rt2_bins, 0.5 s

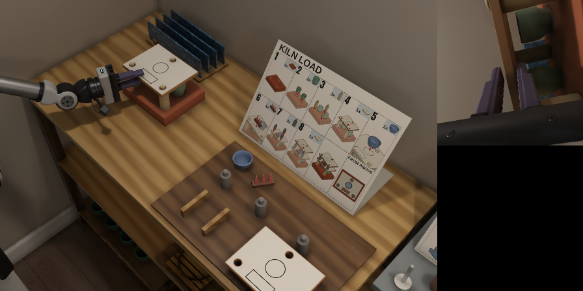R 809 -44 116, 76 -66 -1, 0 1 -100, 18. Base. Camera -99 -782 1154, 57 30 -77, 45 -89 -1

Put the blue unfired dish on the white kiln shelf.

0 98 133 159 121 146 130 96 128 128 128
